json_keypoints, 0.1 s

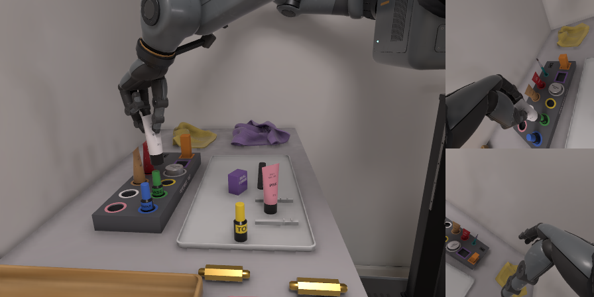R 603 -69 1176, 0 0 -100, 100 0 0, 96, tips 17 -13 122, 29 106 123, 6 107 125, -18 107 121. L 652 276 972, -1 -1 -100, -84 54 1, 9, tips 17 -35 123, 25 -61 124, 6 -59 124, -14 -42 56. Camera 428 842 1108, 14 -94 -31, -99 -13 -4
{"right": {"points": [602.8, -69.0, 1295.9, 544.8, -69.1, 1176.0, 660.8, -69.1, 1175.9], "thumb": [16.8, -12.7, 121.9], "index": [29.1, 106.0, 123.5], "middle": [5.6, 107.0, 124.6], "ring": [-18.0, 106.8, 121.1]}, "left": {"points": [653.4, 276.4, 1092.0, 639.9, 283.3, 972.1, 664.1, 268.0, 972.0], "thumb": [16.7, -34.5, 123.2], "index": [24.7, -60.6, 124.2], "middle": [5.6, -58.7, 124.5], "ring": [-13.5, -42.2, 56.3]}}

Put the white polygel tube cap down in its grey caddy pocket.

{"right": {"points": [602.7, -69.4, 1295.8, 544.7, -69.4, 1175.8, 660.7, -69.4, 1175.8]}, "left": {"points": [679.9, 269.1, 1094.5, 670.3, 271.8, 974.5, 689.2, 265.2, 974.5], "thumb": [17.6, -45.6, 119.9], "index": [24.7, -55.4, 122.6], "middle": [5.6, -53.1, 122.2], "ring": [-13.3, -41.9, 57.0]}}
